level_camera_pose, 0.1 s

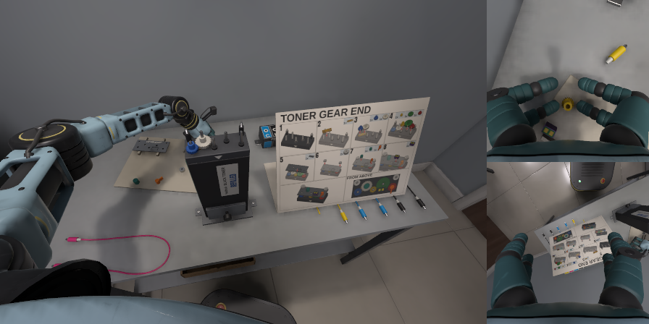R 319 103 162, 0 100 0, -97 0 25, 112, tips 19 -66 131, 19 66 131, -19 66 131, -19 -66 131. L -113 581 546, 41 88 23, 50 0 -87, 23, tips 19 20 109, 19 -20 109, -19 -19 109, -19 20 109. Base. Camera 599, 0 79 61, 100 0 0
R580526290500600500403500525112t500500500i500500500m500500500r500500500 L472645386541588523550500413023t500500500i500500500m500500500r500500500 B500500500

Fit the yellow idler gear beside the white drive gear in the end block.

L472645386541588524550500413016t500495500i500505500m500505500r500495500
